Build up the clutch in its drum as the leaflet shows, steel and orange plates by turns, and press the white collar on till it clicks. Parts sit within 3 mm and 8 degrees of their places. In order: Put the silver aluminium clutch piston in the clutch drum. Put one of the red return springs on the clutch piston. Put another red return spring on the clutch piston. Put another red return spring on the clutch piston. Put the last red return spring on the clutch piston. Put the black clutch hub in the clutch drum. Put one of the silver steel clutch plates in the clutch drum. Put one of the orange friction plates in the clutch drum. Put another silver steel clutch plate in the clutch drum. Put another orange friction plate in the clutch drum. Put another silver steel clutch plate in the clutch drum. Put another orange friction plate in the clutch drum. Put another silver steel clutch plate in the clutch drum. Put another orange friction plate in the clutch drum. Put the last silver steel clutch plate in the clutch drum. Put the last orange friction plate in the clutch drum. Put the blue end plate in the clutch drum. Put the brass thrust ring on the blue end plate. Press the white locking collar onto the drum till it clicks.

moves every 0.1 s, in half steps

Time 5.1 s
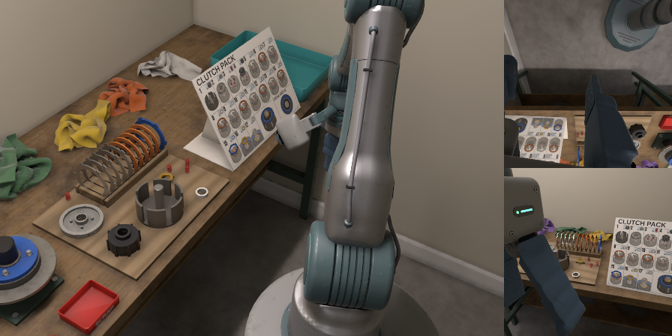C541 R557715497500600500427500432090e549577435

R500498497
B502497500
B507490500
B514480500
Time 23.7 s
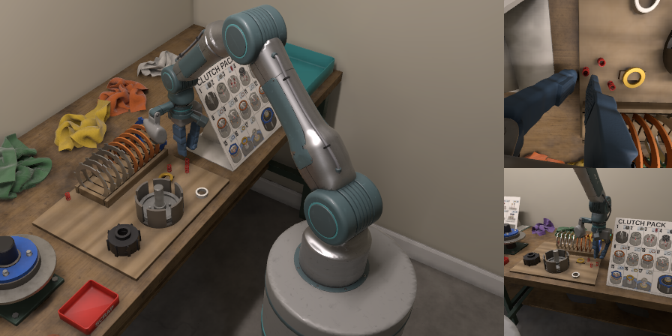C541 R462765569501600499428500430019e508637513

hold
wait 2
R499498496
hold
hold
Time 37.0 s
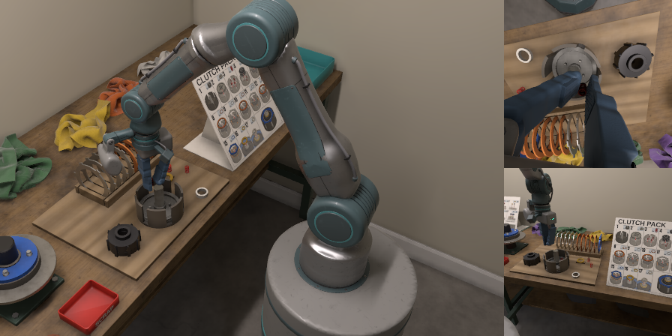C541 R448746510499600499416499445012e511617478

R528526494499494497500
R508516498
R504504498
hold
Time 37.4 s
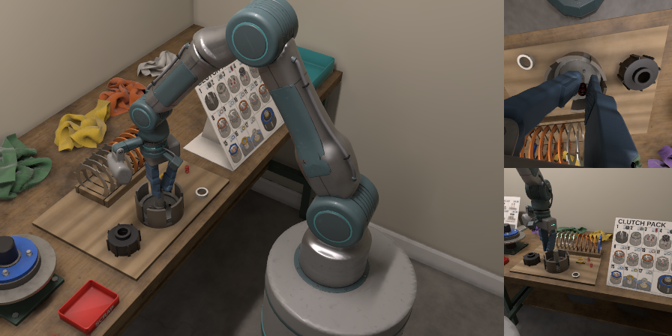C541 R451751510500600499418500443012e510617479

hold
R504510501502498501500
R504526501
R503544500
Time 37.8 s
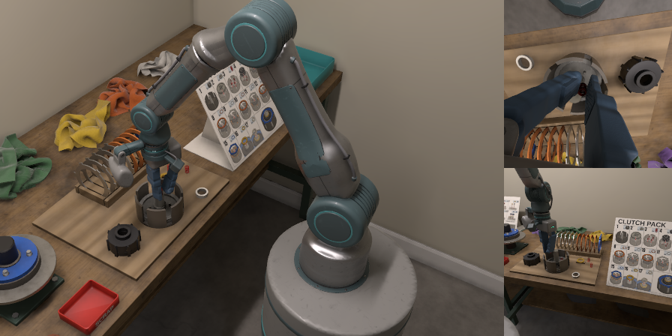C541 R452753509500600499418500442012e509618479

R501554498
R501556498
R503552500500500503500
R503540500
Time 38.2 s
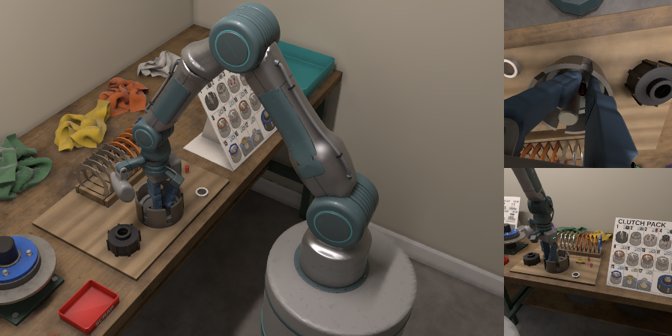C541 R452766509500600499418500442012e502624483

R503524500
R502508501
R503502500
hold
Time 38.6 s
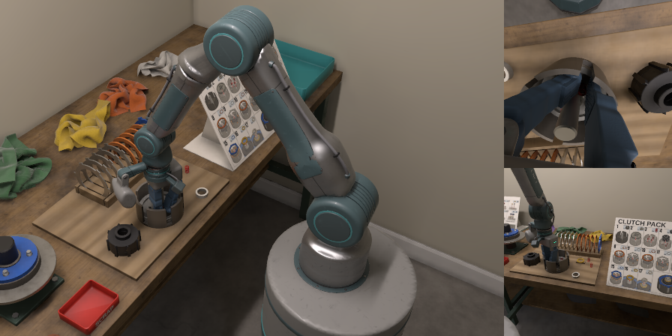C541 R452769509499600500418499443012e500626484

hold
hold
hold
R500496500
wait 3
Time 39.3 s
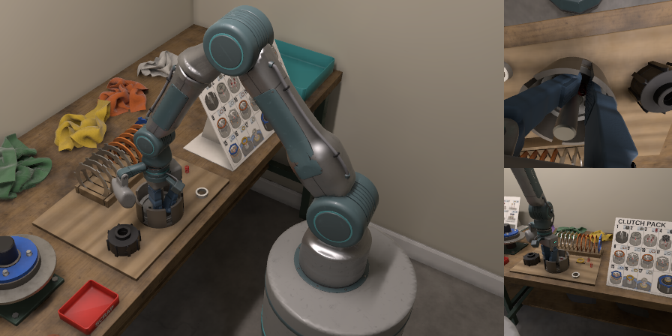C541 R452769509499600500418499443012e500626484

R503498500500500500504
hold
hold
hold
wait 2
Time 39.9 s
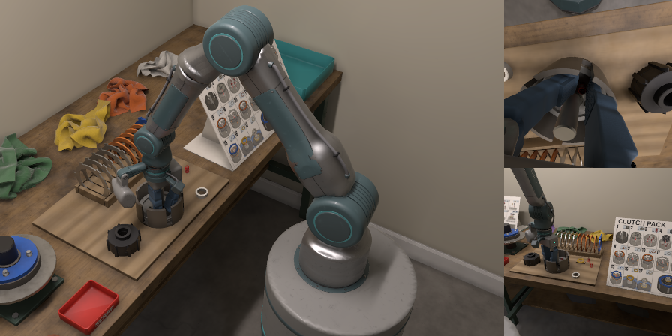C541 R452769509499600500418499443016e499626484

R502482501
R502462501
R503434500
R505414503
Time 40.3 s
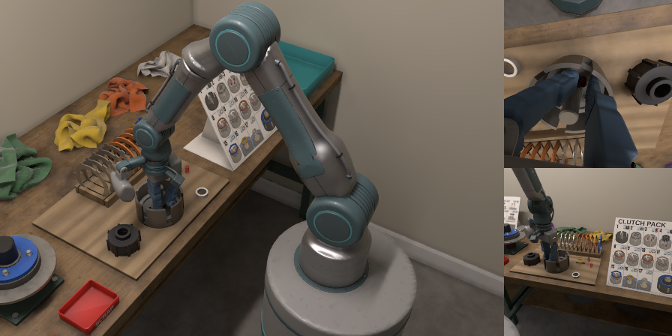C541 R452762510499600500418499443016e504622482

R509408526500494500500
R513416554498486499503
R519444592498478499500
R526476618500474500500
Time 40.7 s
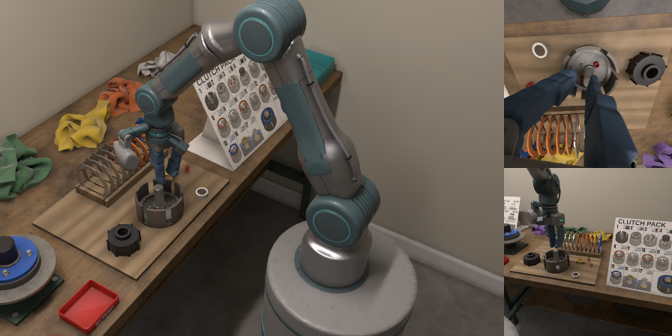C541 R453746518499600499423499437019e514617482

R530496630501470498500
R529502631501468499500
R527522624501470499500
R525548611503474500500
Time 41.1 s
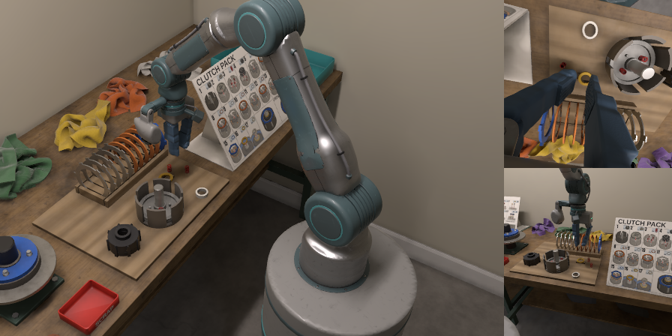C541 R460746549500600499441499419019e513623497

R518572576503482500500
R510582541502490499500
R502568515
R501546502503498501500
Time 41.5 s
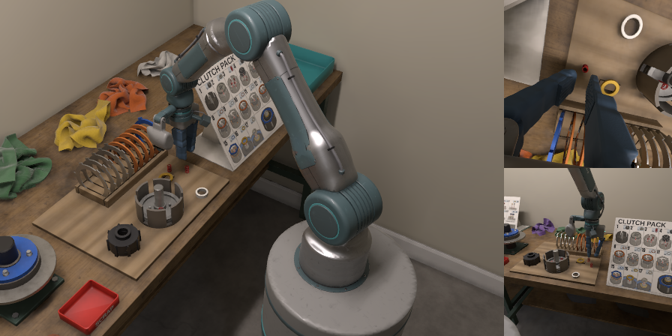C541 R462761560500600499448499414019e509632508

R502520496
hold
hold
R500498500
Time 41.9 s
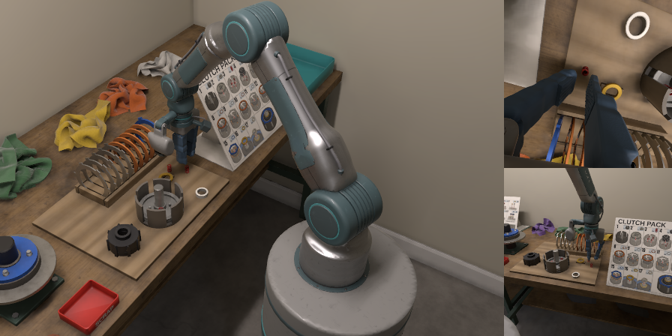C541 R462765560500600500449500414019e508633508

R500500500
R502510499
R501520497
R501532497
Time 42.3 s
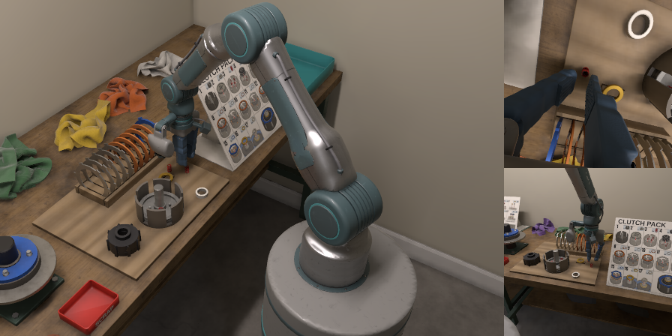C541 R462767560500600500449500414019e507635509

R502538499
R502532499
R502522499
R502510499
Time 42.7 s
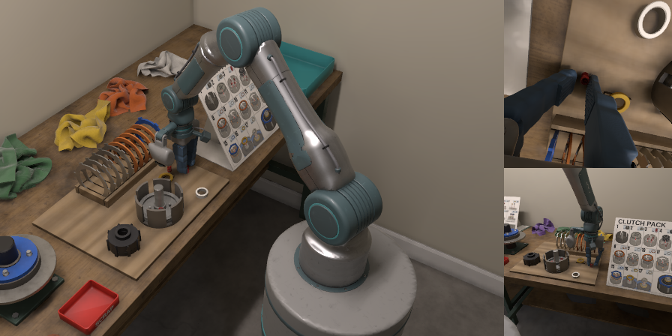C541 R462775560500600500449500414019e505639512

R503502501
hold
R502496499500500500490
hold
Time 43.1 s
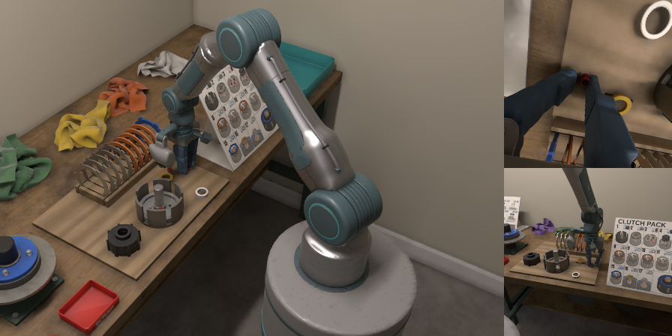C541 R463775560500600500449500414019e505639512

hold
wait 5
R501498497
hold
hold
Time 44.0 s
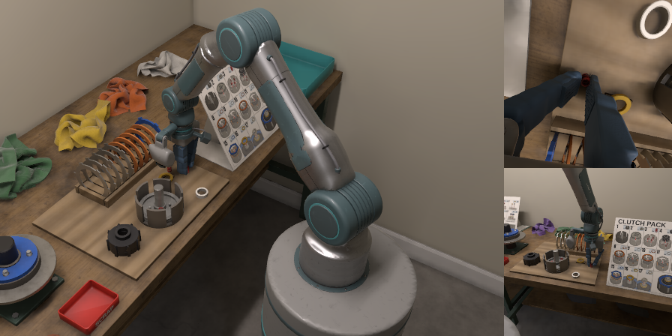C541 R462775560500600500449500414012e504639512

hold
R502486499
R502470499
R502446499
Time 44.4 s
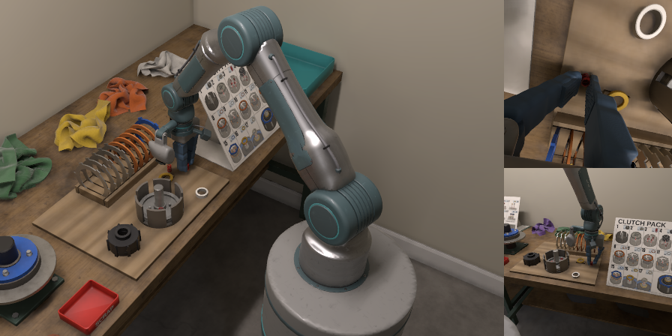C541 R463771560500600500449500414012e505637511

R501426497
R499404494
R495396484500496500500
R479420452500488500500
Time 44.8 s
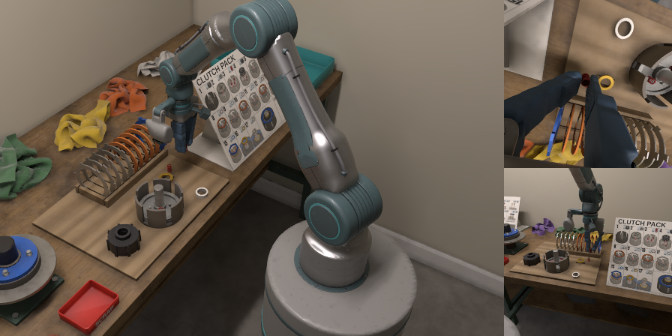C541 R462753559500600500450500413012e511628504

R461454416499478498500
R449480396499472498500
R451494391497472499500
R452498392498472501500
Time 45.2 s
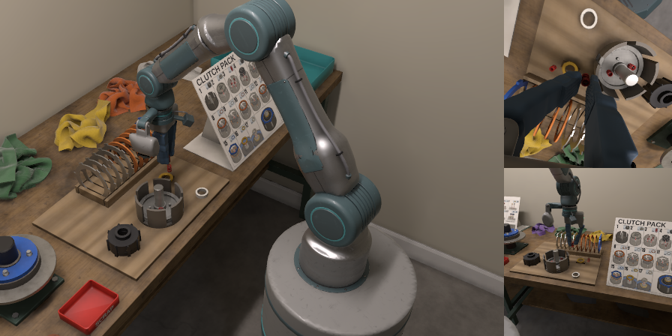C541 R451748536501600499469500405012e509623492

R454500397498472501500
R460502410498476501500
R467506426498480500500
R479510451498488500500
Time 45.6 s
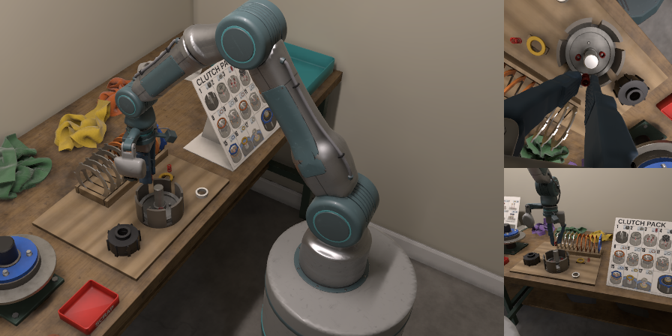C541 R443748519501600500485500401012e505621483

R490514473498494500500
R499510490
hold
hold
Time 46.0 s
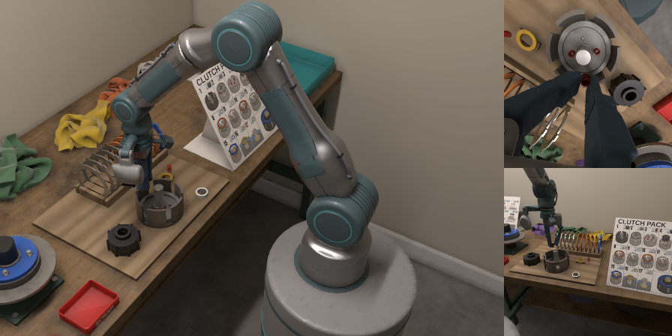C541 R441751515501600499487499401012e503622482

R502496500
hold
hold
hold
R502498502
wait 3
R504510500500498502500
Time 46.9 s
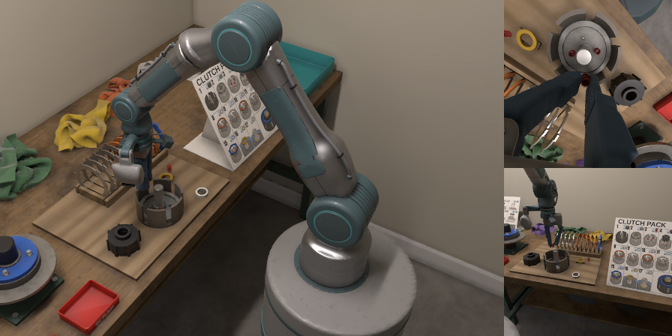C541 R441751516501600499487499401012e503622482

R504526500
R504544500502500502500
R502554500
R502556500
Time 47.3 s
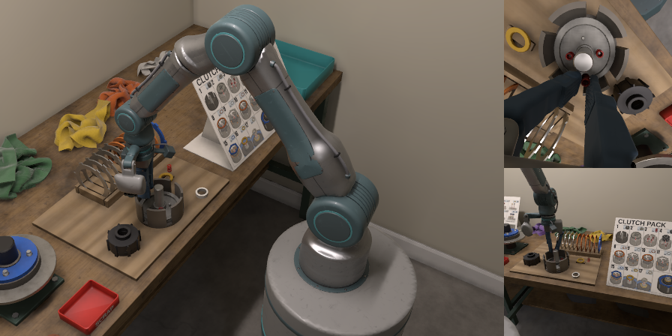C541 R441760516500600500488500401012e499626484

R502552500
R502540500
R502524500
R504510500
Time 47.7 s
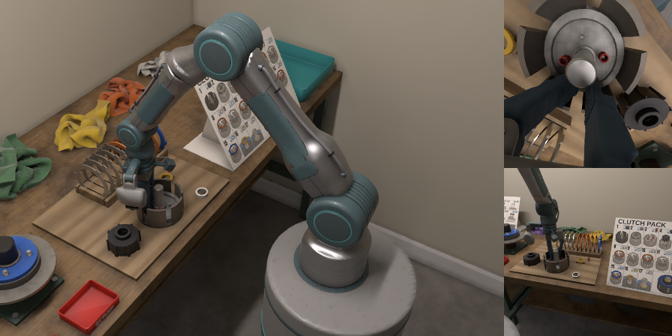C541 R441769516500600500488500401012e495631487

hold
hold
hold
R502496500500500500505
hold
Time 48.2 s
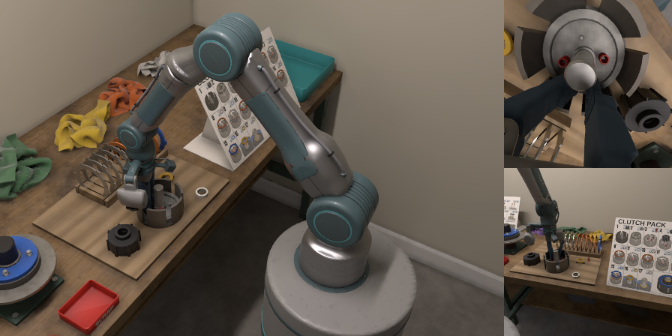C541 R441769516500600500488500401012e495631487

hold
R502498500
hold
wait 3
R502484500
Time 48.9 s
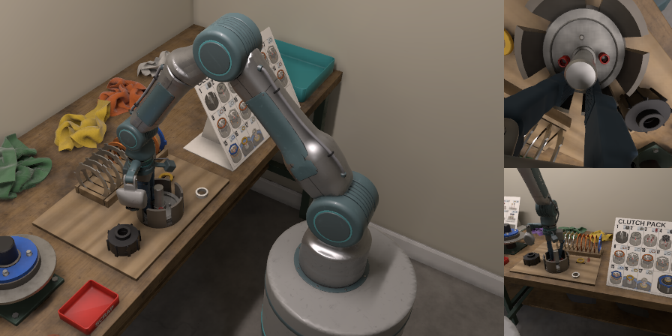C541 R441769516500600500488500401017e494631487

R504466498
R504440498
R504422504500498500500
R508416521500494500500
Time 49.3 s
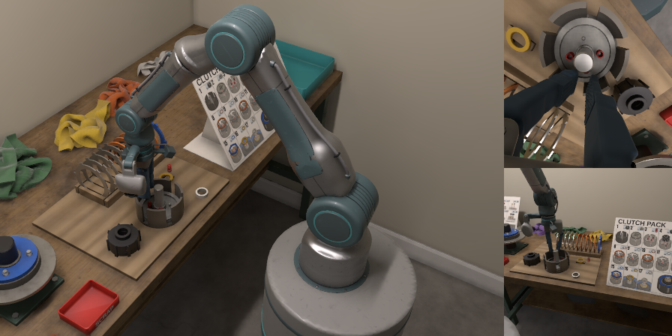C541 R441758516500600500488500401017e500625484

R515426545498490500500
R526456580498482500500
R534484608500474500503
R538498621500472500503
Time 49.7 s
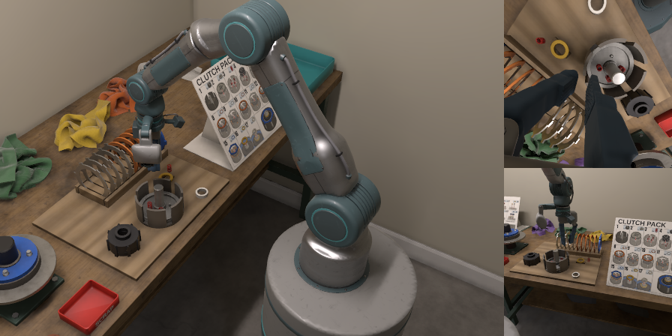C541 R447748535499600499504499400017e507623489

R537500619502472500503
R537512615502472500500
R533530603502476498500
R520556567502484498500
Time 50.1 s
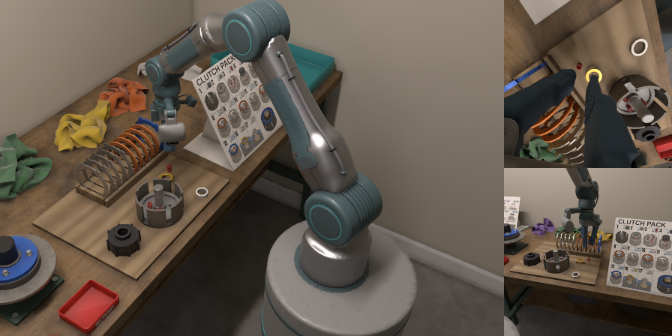C541 R454753558500600499523499403020e508629503

R508570527
R503560503
R502540499502500501500
R501518498
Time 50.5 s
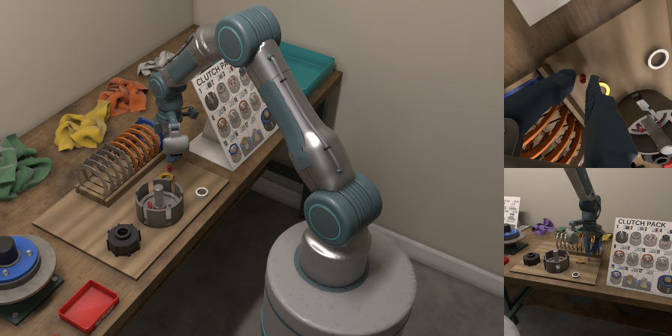C541 R455765560500600499525499403020e504636508

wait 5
R501498498
hold
hold
hold
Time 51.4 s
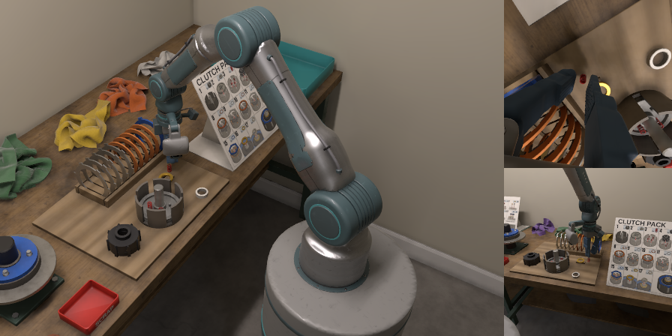C541 R454765560500600500524500403020e504636509

R501508496
R501520496
R501532498
R500538500
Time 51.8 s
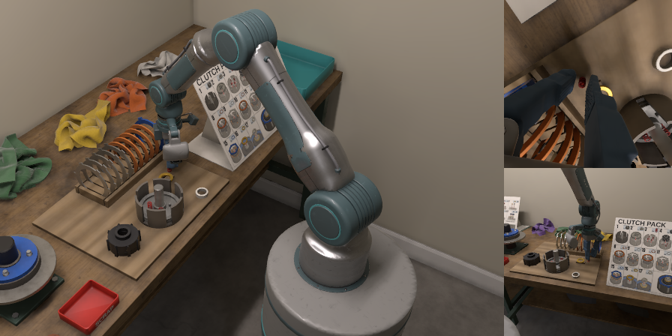C541 R454771560500600499524499403020e502639510

R501532498
R501522498
R502510501
hold
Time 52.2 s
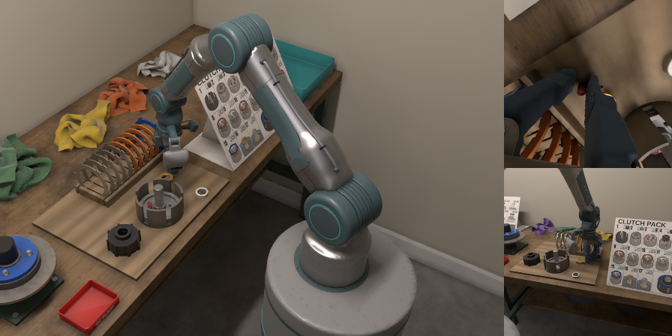C541 R454775560500600499524499403020e500642512

hold
R501496498500500500489
hold
hold
hold
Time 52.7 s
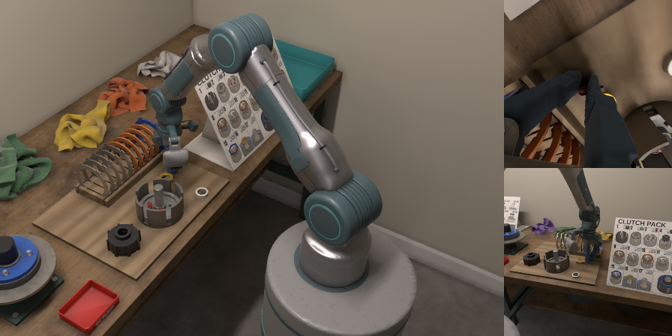C541 R454775560500600499524499403012e500642512

hold
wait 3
R502482501
R502462499
R503434497
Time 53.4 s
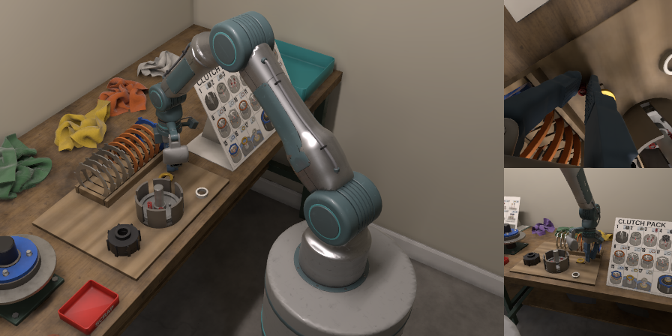C541 R454771560500600499524499403012e502640511

R503414488500498500500
R508408454500488500500
R512418418500478500500
R515448389500472500500
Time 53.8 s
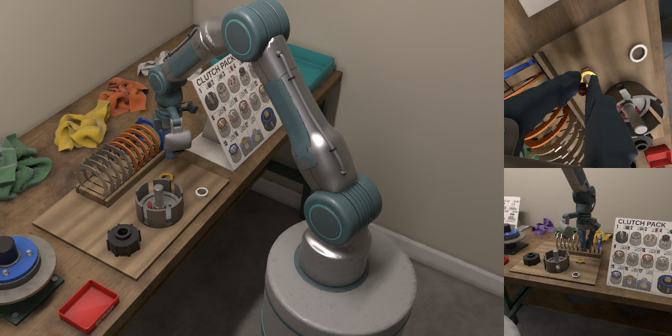C541 R455753551499600500533500405012e509627500

R516478376498468499500
R515496382498468499500
R512498399498474499500
R509500427498482499500
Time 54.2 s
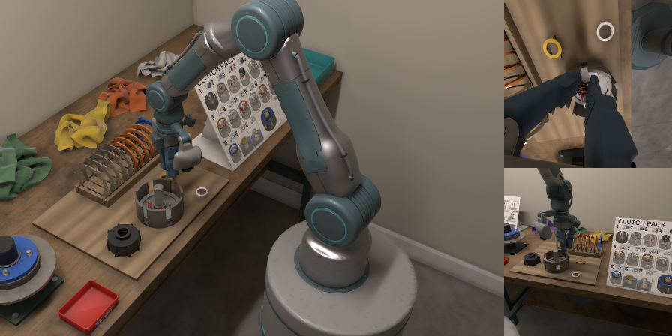C541 R458751526500600500553501415012e513618486

R508500453498488499500
R506500477
R502498494499498502500
hold
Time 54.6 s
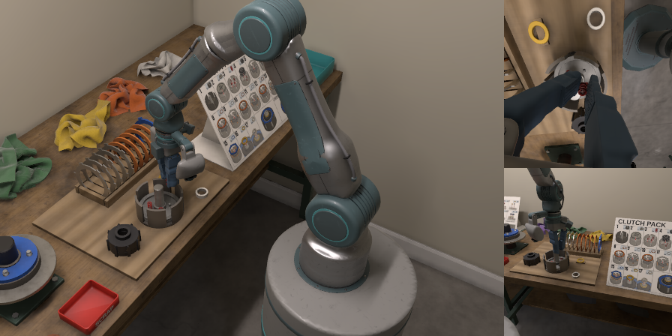C541 R459751520500600500557500418012e513617483

hold
R503510500
R503526500
R503544500
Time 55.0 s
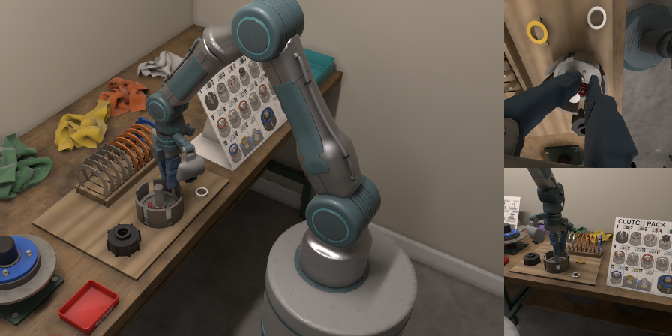C541 R459753520499600500557500418012e512618484

R503554500
R501556498
R501552498
R501538498
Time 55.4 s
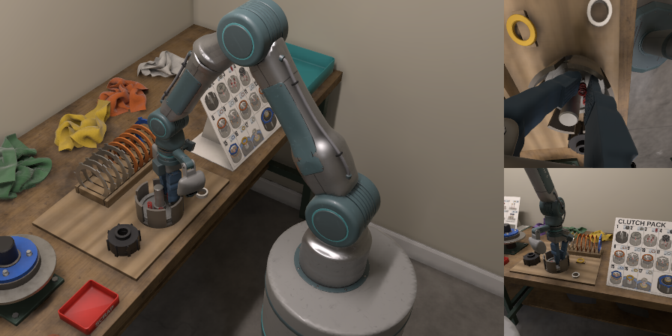C541 R459766520500600500557500418012e505624489

R503524500
hold
R503500500
hold
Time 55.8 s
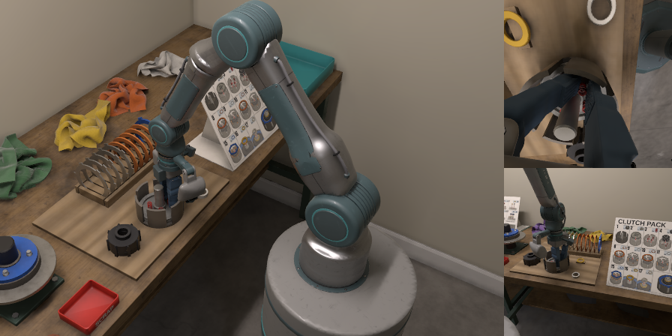C541 R459769520500600500557500418012e503625490

hold
R500498500500500500510
R500498500500500500504
hold
hold
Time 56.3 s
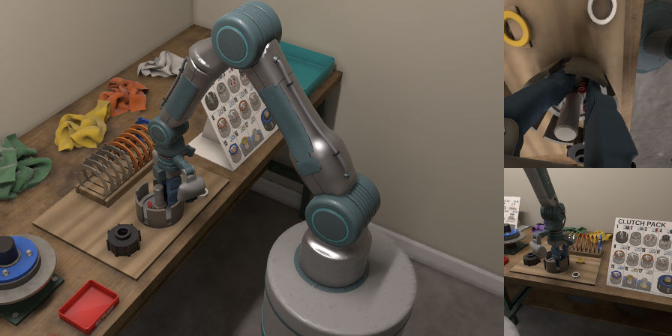C541 R459770520500600500557500418021e503626490

R503498500
hold
hold
hold
hold
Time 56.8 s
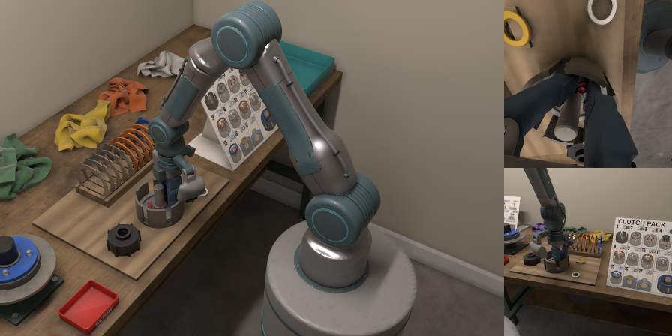C541 R459770520500600500557500418016e503626490

R503486500
R503470500
R503448500
R501430498
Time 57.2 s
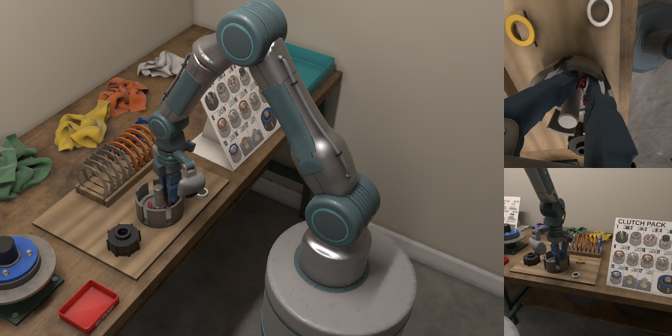C541 R459764520500600500557500418016e507622488

R497418490500502500500
R486418478498506499500
R464446447497518498500
R444478418495528497532
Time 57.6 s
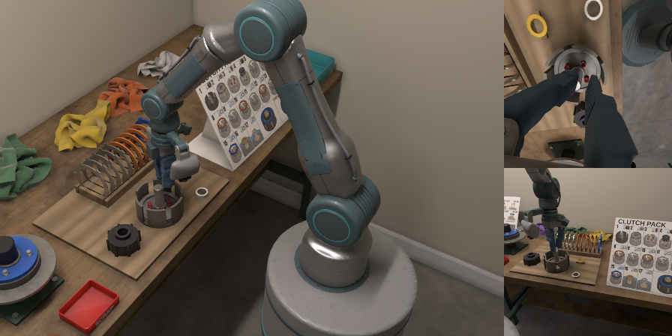C541 R455748515500600499552499414016e513616480

R435496403495532497500
R435500401495532497500
R435500402494532499500
R439506408494530500500
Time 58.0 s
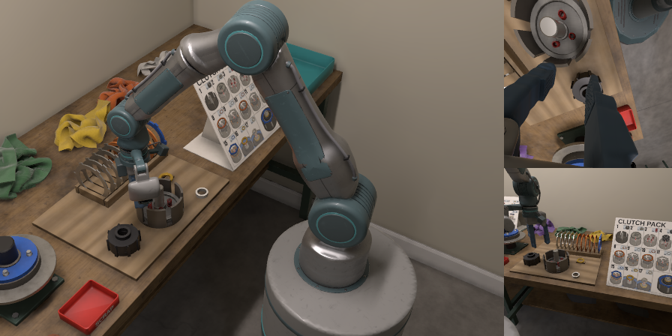C541 R440748494502600495530495405048e505619473

R454524428494524500500
R469542453496516501500
R484542478498508502500
R498532491
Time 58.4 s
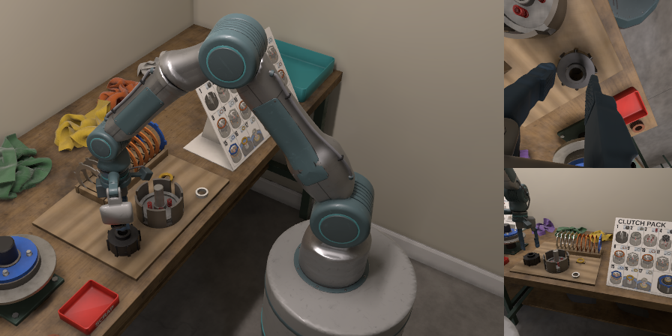C541 R432755483502600493517493402048e497624470

R502514498
hold
R502498500
hold
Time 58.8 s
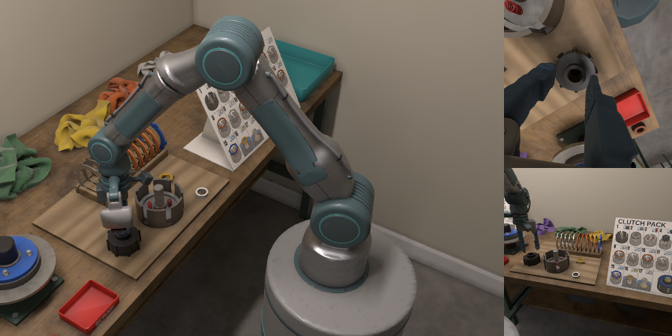C541 R432758483501600492517492402048e496625470

hold
hold
R504496501
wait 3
R502506500
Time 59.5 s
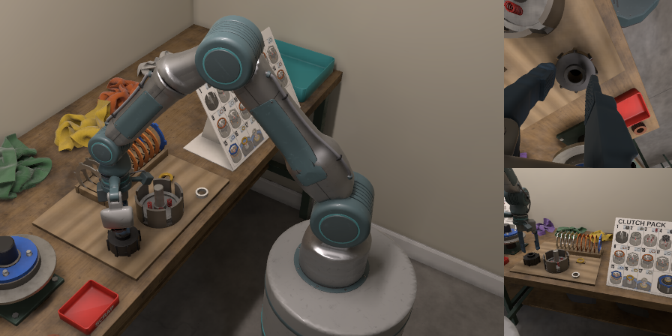C541 R432758483501600492517492402048e496624470

R500516500
R498526498
R498530498
R500526500
